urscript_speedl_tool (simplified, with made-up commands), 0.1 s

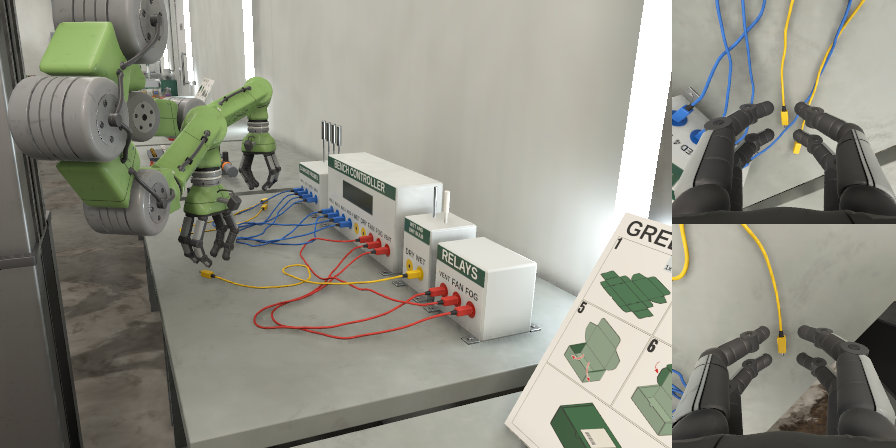R -253 400 1110, 0 100 0, -60 0 -80, 30, tips 18 -23 147, 18 23 146, -18 23 147, -18 -23 146. L -216 371 1627, 0 100 -1, -97 0 26, 22, tips 18 19 147, 18 -19 147, -18 -19 147, -18 19 147. Base. Camera 454, 0 29 96, 100 0 0

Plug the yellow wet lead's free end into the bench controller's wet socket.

right: speedl(in_tool([0.000, 0.000, 0.000, 0.00, 0.00, 0.00]), a=5)
right: rq_move(193)
right: set_thumb([0.000, 0.000, 0.000])
right: set_index([0.000, 0.000, 0.000])
right: set_middle([0.000, 0.000, 0.000])
right: set_ring([0.000, 0.000, 0.000])
left: speedl(in_tool([-0.026, 0.009, -0.002, 0.00, 0.00, 0.00]), a=5)
left: rq_move(209)
left: set_thumb([0.000, 0.000, 0.000])
left: set_index([0.000, 0.000, 0.000])
left: set_middle([0.000, 0.000, 0.000])
left: set_ring([0.000, 0.000, 0.000])
set_base([0.000, 0.000, 0.00])
